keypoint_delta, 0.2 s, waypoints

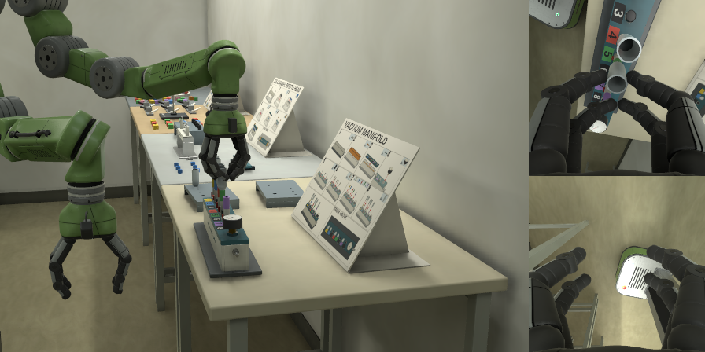R -292 449 1074, 0 100 0, -97 0 -25, 68, tips 18 -42 146, 18 42 146, -18 42 146, -18 -42 147. L -87 354 1485, -1 100 0, 89 1 45, 19, tips 18 17 147, 18 -18 147, -18 -7 143, -18 9 144. Base. Camera 1384, 0 23 97, 100 0 0

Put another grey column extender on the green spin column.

R500500500504501502496501500t500500500i500501500m500500500r500499500 L500499499504500503497500499t500502500i500499500m500498500r500502500 B500500500
